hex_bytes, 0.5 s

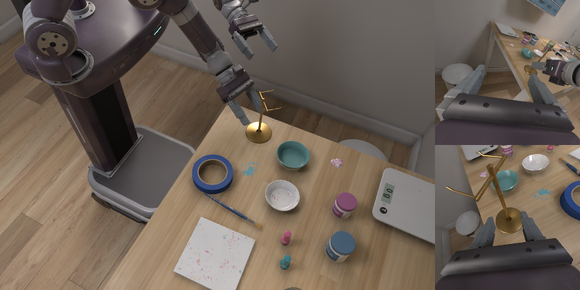R 100 791 667, 55 61 -57, -73 1 -69, 56. L 138 743 896, 52 29 -80, -79 -19 -58, 94. Camera 1610, 0 82 58, 100 0 0

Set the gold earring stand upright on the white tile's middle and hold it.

7FA7F19B87FF7E980D677800800800800800800000
